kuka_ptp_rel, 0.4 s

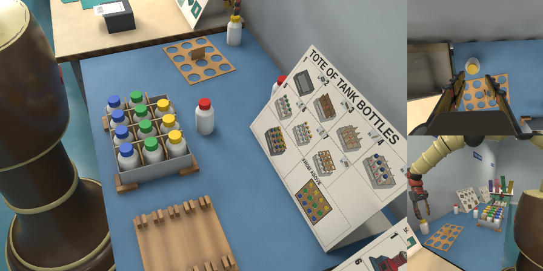R joints -15 64 20 38 0 58 16, 812 209 164, 0 -1 -100, -1 -100 1, 53. Torso joints 377. Base. Camera 322 -855 777, 22 63 -75, 94 -34 0

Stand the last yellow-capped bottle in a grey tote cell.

PTP_REL {A1 -0.44, A2 4.30, A3 -3.24, A4 -4.12, A5 0.26, A6 3.47, A7 0.32}
